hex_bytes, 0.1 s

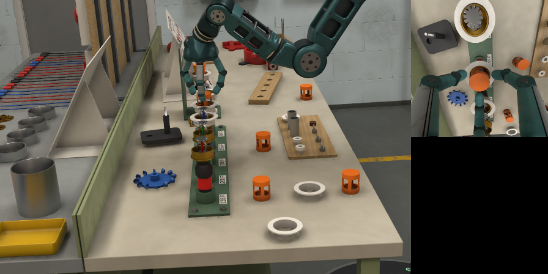R -38 493 1661, 0 100 4, 81 2 -58, 54, tips 0 -36 152, 30 18 152, -30 17 151. Base. Camera 668, -2 35 94, 100 7 0

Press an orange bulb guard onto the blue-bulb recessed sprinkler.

8007FF7F78008008009CF800800800800800800800800800800800800
